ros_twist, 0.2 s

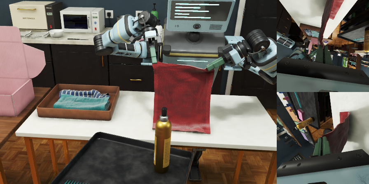R 570 -201 1095, 67 20 -72, -73 1 -68, 3. L 588 31 1087, 0 -83 -56, 100 0 0, 3. Base. Camera 1687 -160 1477, -90 -9 -43, -10 99 1

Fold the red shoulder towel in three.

right_twist: {linear: {x: -0.072, y: 0.002, z: -0.055}, angular: {x: 0.00, y: 0.21, z: 0.00}}
right_gripper: {position: 0.003}
left_twist: {linear: {x: -0.073, y: 0.002, z: -0.054}, angular: {x: 0.06, y: -0.01, z: -0.03}}
left_gripper: {position: 0.003}
cmd_vel: {linear: {x: 0.000, y: 0.000}, angular: {z: 0.00}}
